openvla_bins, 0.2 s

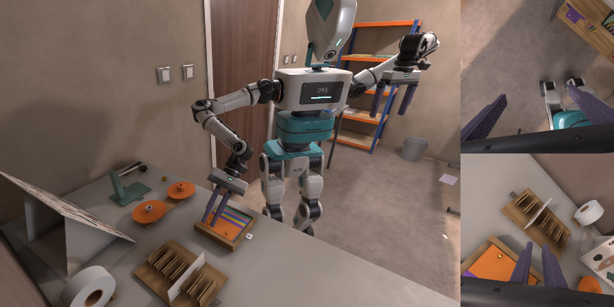R -70 220 694, -43 89 -14, -89 -45 -9, 20. L 655 -168 890, 0 88 47, -98 9 -17, 128. Base. Camera 623, 0 -88 -47

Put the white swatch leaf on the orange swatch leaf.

124 135 109 134 171 114 40 128 128 128 128 128 128 255 128 128 128
